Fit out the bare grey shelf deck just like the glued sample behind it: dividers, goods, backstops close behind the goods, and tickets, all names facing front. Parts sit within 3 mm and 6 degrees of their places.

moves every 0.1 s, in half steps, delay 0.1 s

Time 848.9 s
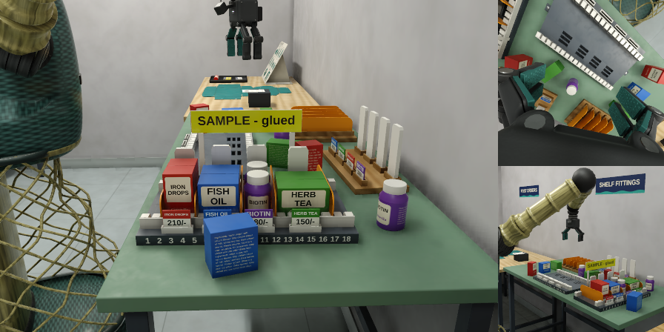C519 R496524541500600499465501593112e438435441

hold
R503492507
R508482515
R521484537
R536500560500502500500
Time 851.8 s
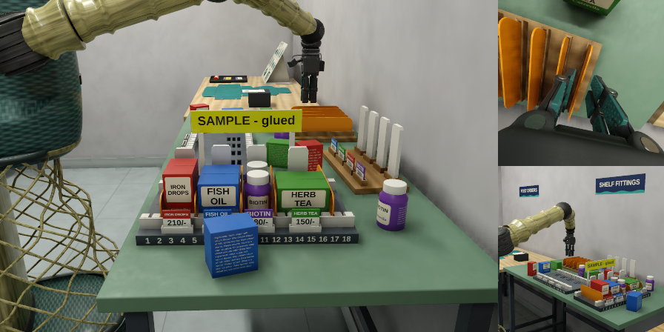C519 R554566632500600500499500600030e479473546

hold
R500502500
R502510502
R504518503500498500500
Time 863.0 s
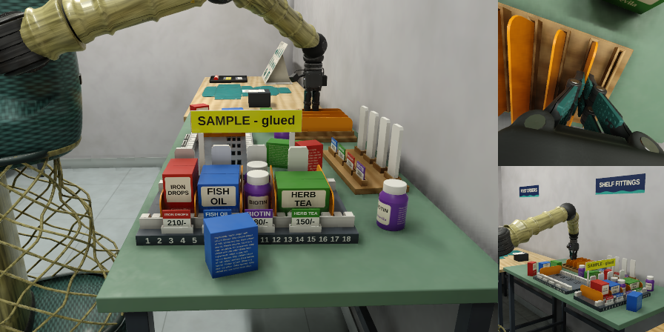C519 R555578620500600499499501600002e481475538

R498456500
R494434497
R483424491
R461430474e483434453
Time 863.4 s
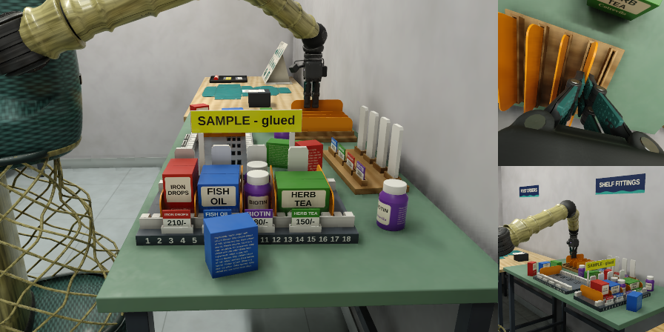C519 R554567620501600499499501600002e480470536

R438444456500500500500e480426428
R415460443e476422418
R402474435e470424415
R395486432e468432416
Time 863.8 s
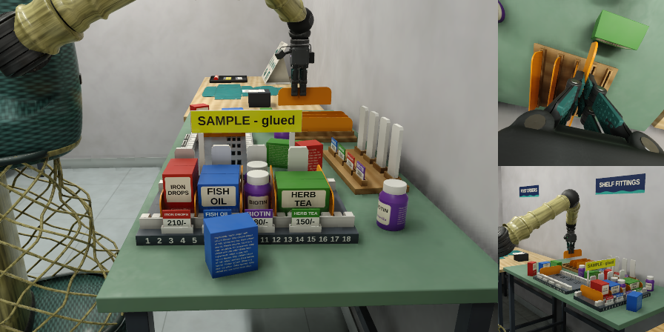C519 R540557610502600500499500600002e475454523

R393494430498498502500e467440420
R395498428e465446422
R397498430e464452426
R395500430e462454430
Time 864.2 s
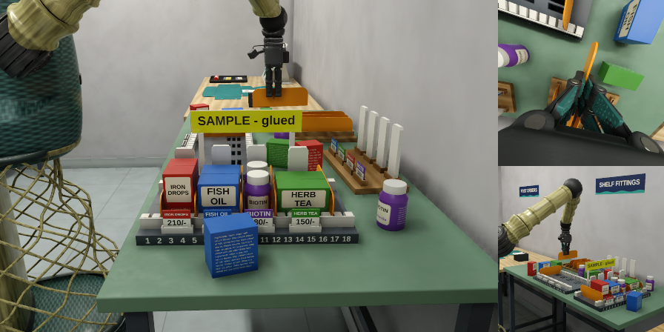C519 R514556593502600500498501600002e466437501

R395498430e459456433
R395500428e457460433
R395502428e457464435
R395508428e458468441
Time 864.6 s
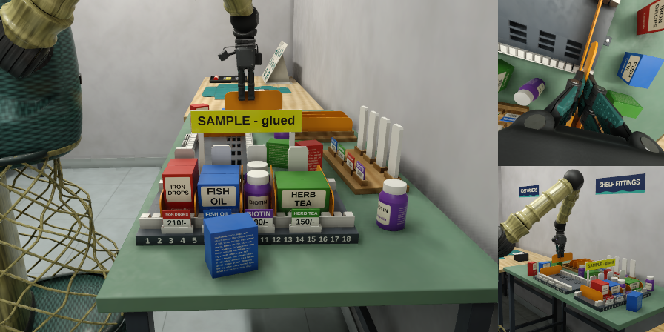C519 R494556579501600500498500600002e459430490

R401516433e463474450
R417532445500498502500e476484468
R437544458e490494486
R463548474e505504507
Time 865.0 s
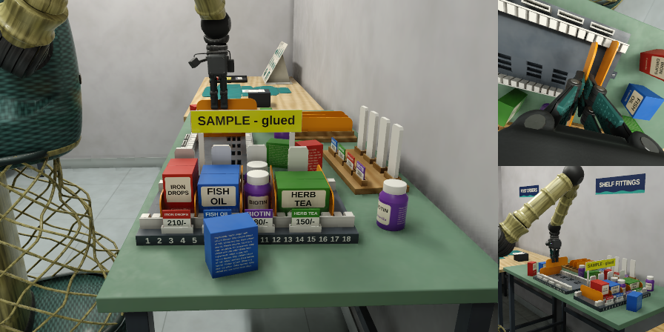C519 R473562565501600500497500600002e450424479

R485542490e513510518
R496528497e512508514
Re505504507
hold
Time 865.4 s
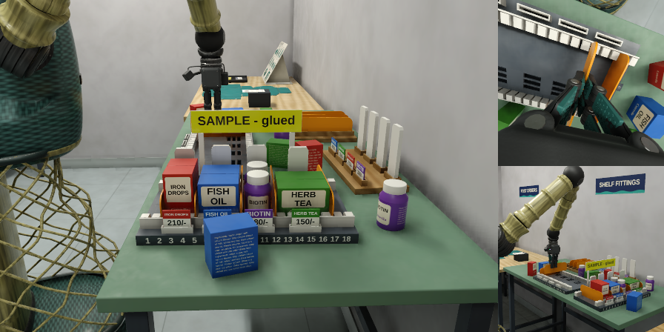C519 R472568564500600499497501600002e452425482

R498500502
hold
hold
hold
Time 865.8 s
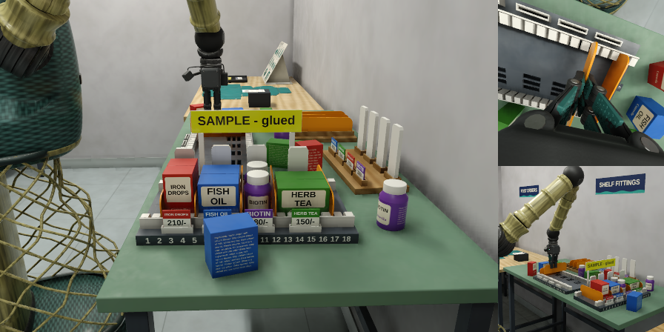C519 R471568564500600500497500600002e452425482

R500508500
R500520500500502502500
R500524500e515514510
R500520502500500500500e511510510
R500518502e508508511
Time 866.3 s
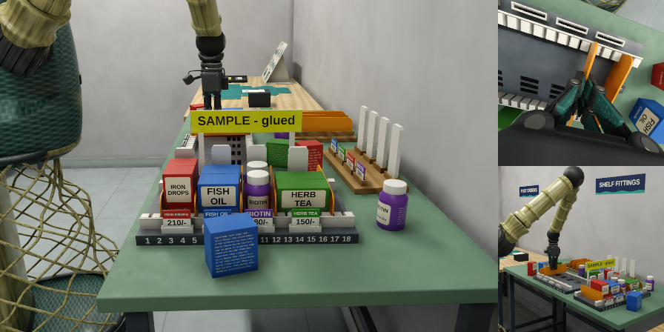C519 R471572564499600499498501600002e454427484

R500518500e508508511
R500520500e510508512
R500520500
hold
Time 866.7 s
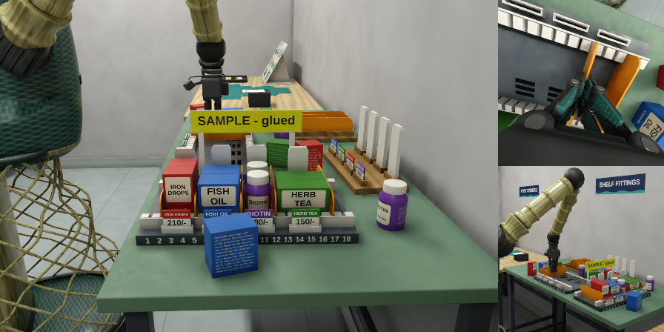C519 R472576564500600499498501600002e457429486

R498506500
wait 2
R500502500
R500500500500500500510
hold
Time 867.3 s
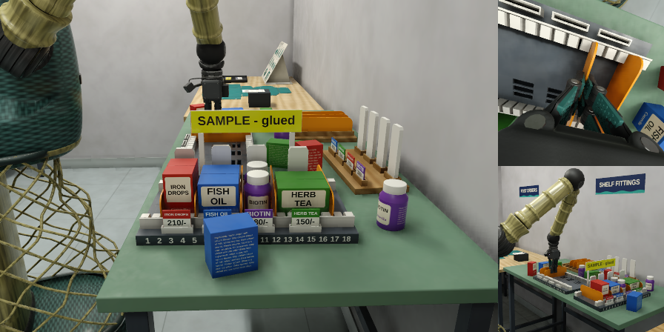C519 R472577564499600500498500600002e457429487

hold
hold
hold
hold
R500478500
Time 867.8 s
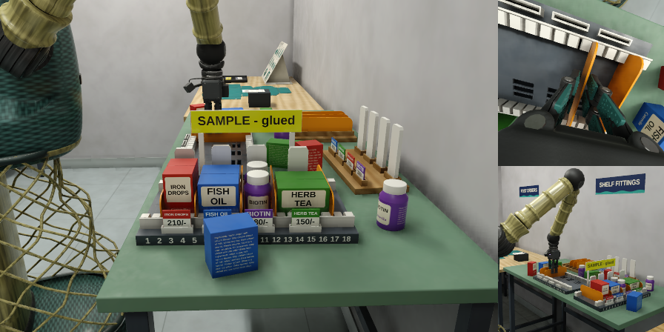C519 R472577564499600500498500600016e457429487

R500456500
R507442505e478484470
R520442513e486492474
R552454528e501504494
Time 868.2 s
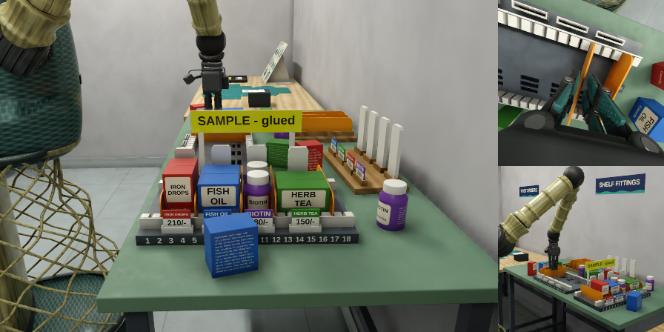C519 R472569564500600500498500600016e453426482

R580470544e520518517
R601482555e535530534
R610490561500500500505e542536545
R614492561500502498500e543540551
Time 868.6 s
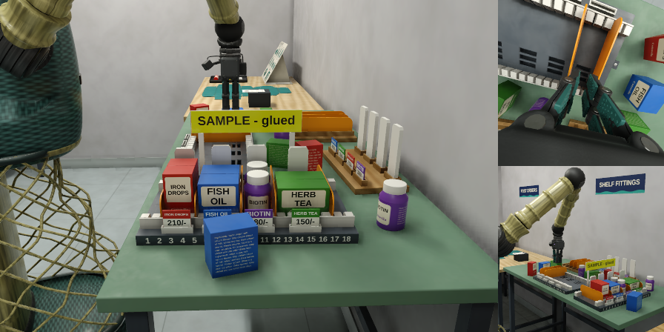C519 R488562573499600499498501600016e457429485

R614494561500502498510e540542554
R614494561e540544558
R614494561500500498503e539546562
R614494561e537548564
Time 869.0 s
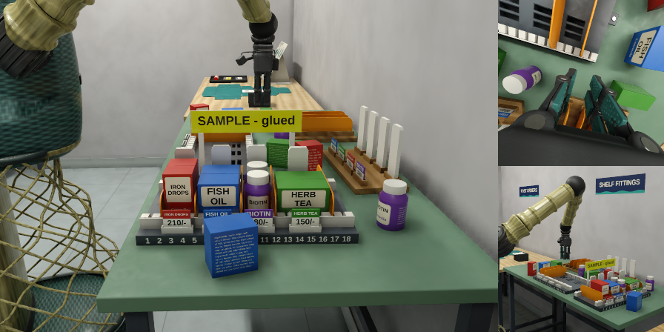C519 R513560585499600499499501600026e466439496

R614494561e534552568
R616496562503502496500e534556574
R611500559e529558575
R594508550e528560571
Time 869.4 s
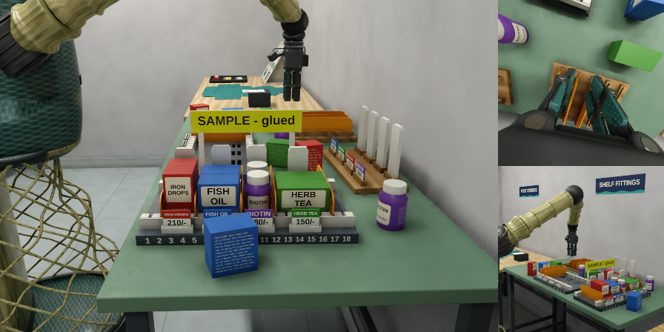C519 R538558598499600499499501600029e474451511

R573520539e522556560
R545530523e515542539
R519534511e510526518
R504524503
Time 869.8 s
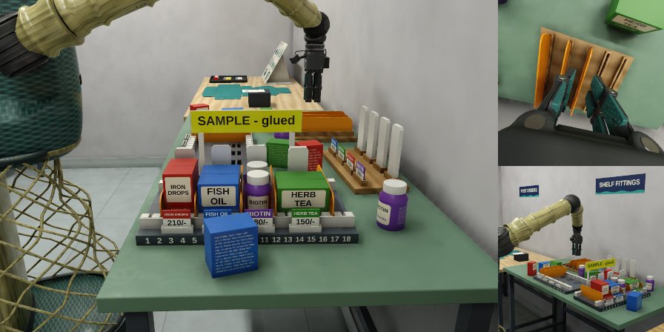C519 R554562607499600499499501600029e479463524

hold
hold
R500500500
hold
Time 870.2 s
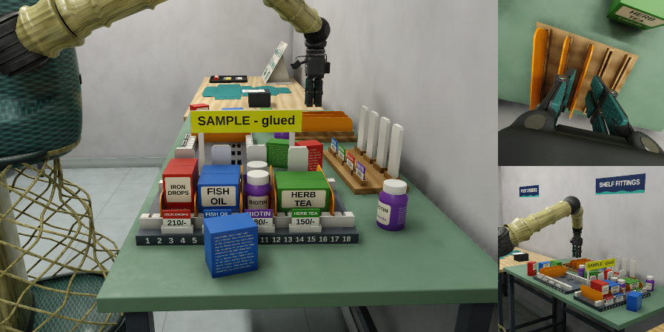C519 R555565607501600500499500600029e480464524

hold
hold
R499510504
R501522504498498500500
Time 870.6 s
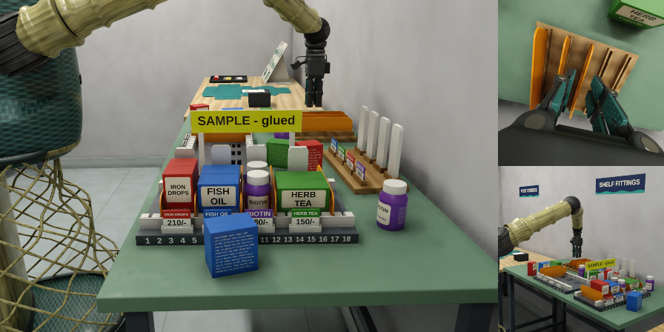C519 R555565607501600500499500600029e480464524

R501534504
R502536502
R500540500
R498540498
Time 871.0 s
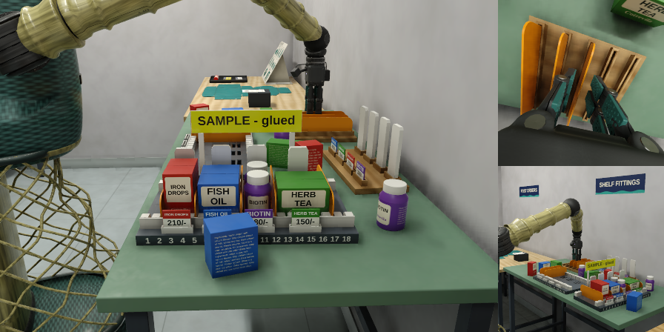C519 R555573608501600499498501600029e481468527

R500526498e507518497
R500508500
hold
R498500502
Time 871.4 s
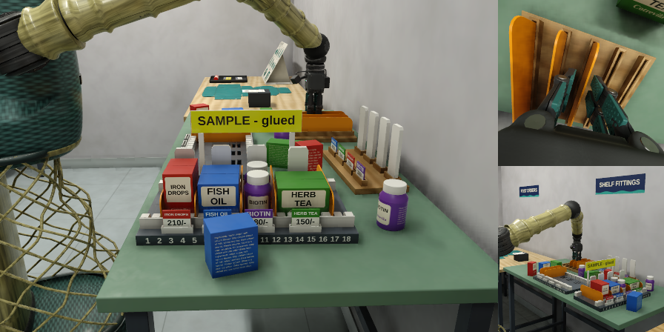C519 R555577608501600499498501600029e482471527

R500500502500500500470
hold
hold
hold
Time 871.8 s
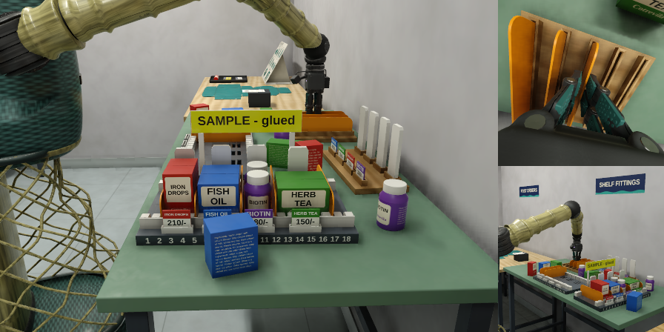C519 R555577608501600499498501600002e482471527

hold
hold
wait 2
R498478500
R498454500
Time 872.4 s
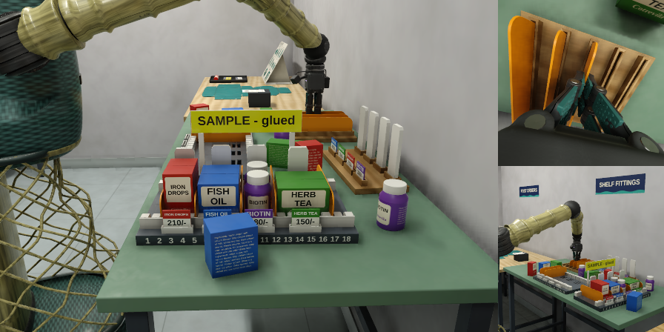C519 R555577608501600499498501600002e482471527

R493432495
R481422489
R458430470e479440448
R435444450e475432424
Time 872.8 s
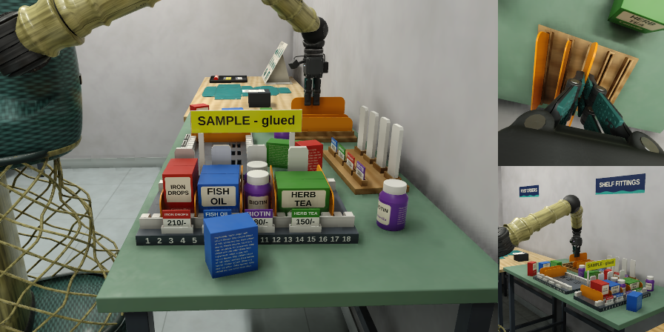C519 R552563606501600499498501600002e479462524

R415462431e469428410
R402474423e463432408
R396488422e461442407
R398494422e461450411
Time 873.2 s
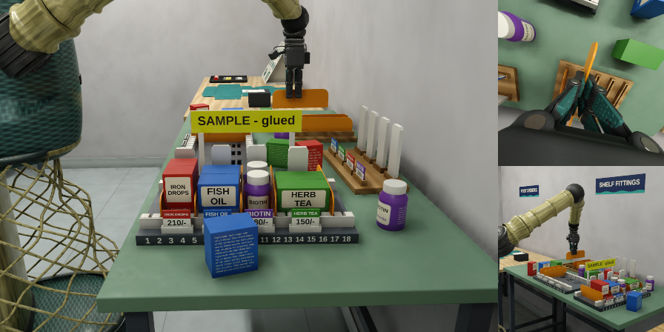C519 R531556589502600500499500600002e470444501

R399498420500498502500e460454413
R397498418e456458415
R397498420e453464418
R397500420e451468418
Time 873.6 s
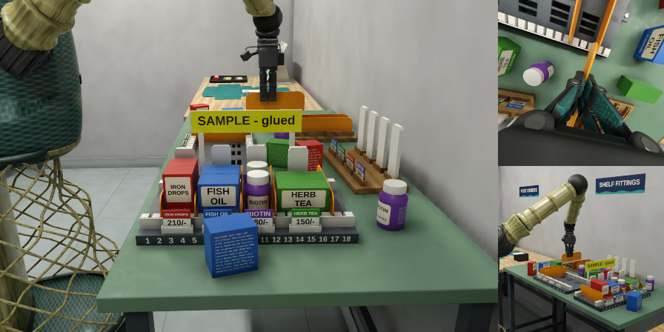C519 R511555574501600500498500600002e463436487

R397500418e449472420
R399500418e447476421
R397506418e449482424
R402516423e454488430
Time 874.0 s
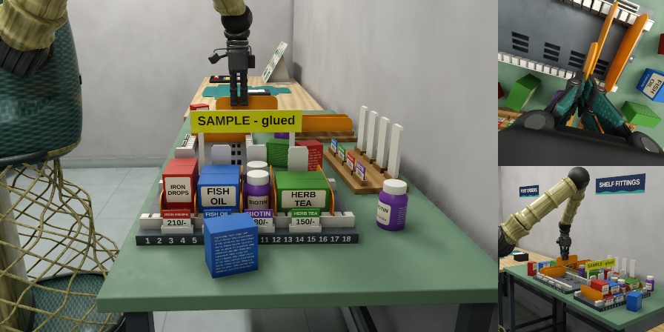C519 R489556557501600500498500600002e451430468

R417530435e465496446
R435542450e482504469
R462548470e503508494
R486546488e517510511
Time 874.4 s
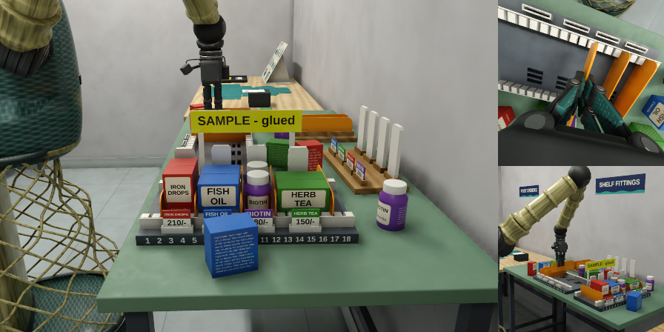C519 R472563544501600500498500600002e443428456

R496530497e516508513
hold
R498500500
hold
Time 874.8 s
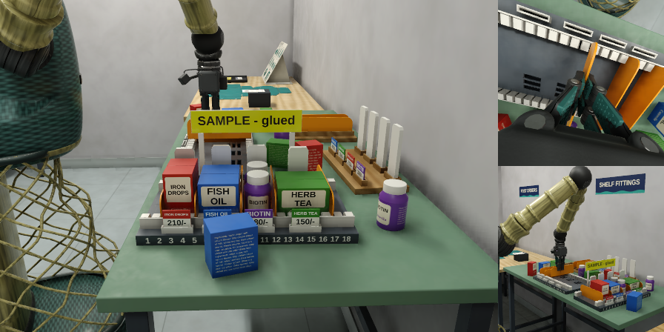C519 R471568543500600500498500600002e446430458

hold
hold
R500510502
R500520502498498500500
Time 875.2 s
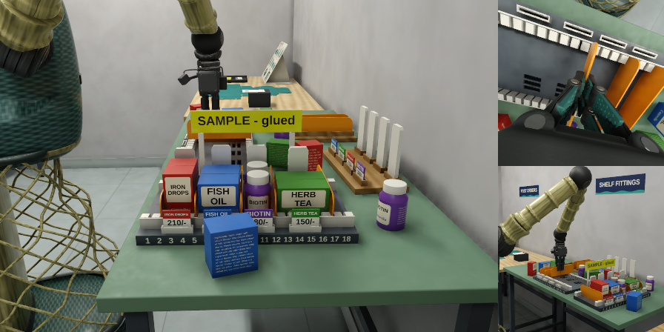C519 R471568543500600500498500600002e446430458

R502522502
R502518500
R498518500e510510503
R498520500
